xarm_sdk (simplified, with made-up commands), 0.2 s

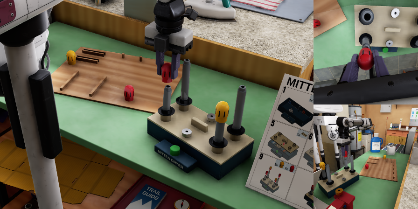R 526 -228 209, 0 0 -100, -7 -100 0, 30. Base. Camera -363 -627 768, 75 36 -56, 45 -90 2
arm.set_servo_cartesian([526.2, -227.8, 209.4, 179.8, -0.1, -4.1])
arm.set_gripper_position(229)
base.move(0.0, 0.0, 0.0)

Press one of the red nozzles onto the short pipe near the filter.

arm.set_servo_cartesian([526.4, -227.7, 206.3, 179.7, -0.1, -4.1])
arm.set_gripper_position(0)
base.move(-0.1, 0.0, 0.0)
